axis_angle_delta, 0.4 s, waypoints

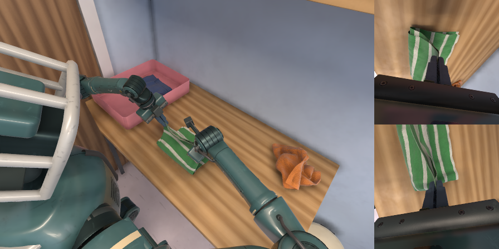R 447 -76 889, 34 38 -86, 93 0 37, 3. L 444 118 887, 35 -24 -91, 93 -1 36, 3. Base. Camera 92 -340 1475, 50 47 -72, 70 -72 2

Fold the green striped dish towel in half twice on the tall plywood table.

right position: 2.3 0.1 -0.8; rotation: -0.01 1.00 0.00 5.3; gripper: 0.0
left position: 2.3 0.0 -0.7; rotation: -0.01 1.00 0.00 5.3; gripper: 0.2
base: 0.0 0.0 0.0
